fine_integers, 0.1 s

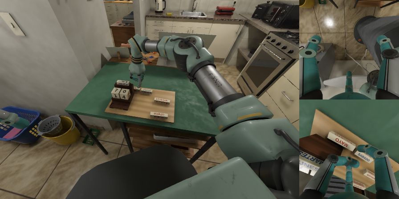R 664 -136 79, 4 8 -100, -47 -88 -9, 39, tips 0 18 118, 27 16 146, -28 16 147. L 288 254 342, 0 0 -100, 0 -100 0, 142, tips 0 82 147, 71 -41 147, -71 -41 147. Base. Head -19 47. Camera 101 -25 528, 64 -23 -73, -33 -94 0
66399,-13605,7878,-29657,7387,-301,3867,0,1784,11839,2747,1582,14646,-2812,1621,14655,28821,25405,34189,31398,13,-24,14210,0,8201,14657,7110,-4105,14652,-7110,-4103,14653,0,0,0,-3353,8150

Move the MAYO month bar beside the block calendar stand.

66402,-13604,7883,-29657,7386,-300,4547,0,2884,10239,2731,1585,14651,-2807,1604,14661,28826,25408,34188,31405,14,-8,14210,0,8202,14656,7110,-4105,14652,-7110,-4103,14653,-5,-6,4,-3343,8151
